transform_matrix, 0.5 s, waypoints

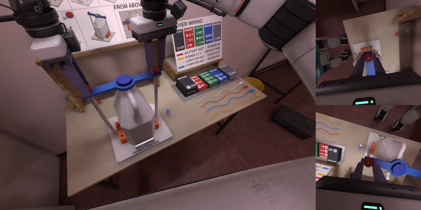R 527 -83 344, 0 0 -100, -36 93 0, 30. L 462 158 345, 0 0 -100, 98 21 0, 30. Base. Head -11 52. Camera 144 -15 612, 61 -12 -78, -20 -98 0
right matrix: -0.932 -0.362 0.000 0.527 -0.362 0.932 -0.001 -0.083 0.000 -0.001 -1.000 0.344; gripper: 0.030
left matrix: -0.215 0.977 0.000 0.462 0.977 0.215 -0.004 0.158 -0.004 -0.001 -1.000 0.345; gripper: 0.030
base: 0.000 0.000 0.000
head: -0.199 0.901

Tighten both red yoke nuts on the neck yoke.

right matrix: -0.818 0.575 0.000 0.527 0.575 0.818 -0.001 -0.083 -0.001 0.000 -1.000 0.344; gripper: 0.000
left matrix: 0.725 0.689 -0.003 0.462 0.689 -0.725 -0.002 0.158 -0.003 -0.001 -1.000 0.345; gripper: 0.020
